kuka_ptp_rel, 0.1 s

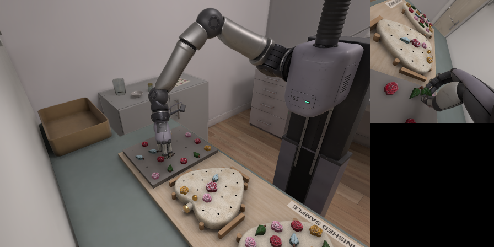R joints 129 23 -7 90 46 -41 -120, 519 -226 98, 0 0 -100, 49 87 0, 13, tips 13 27 104, 19 54 105, 5 52 104, -8 36 48. Torso joints 836. Base. Camera 808 309 569, -49 -71 -51, -81 59 -5

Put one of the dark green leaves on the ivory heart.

PTP_REL {A1 0.06, A2 -0.90, A3 1.43, A4 0.95, A5 -1.35, A6 -0.53, A7 -1.19}
GRIP(0.0)
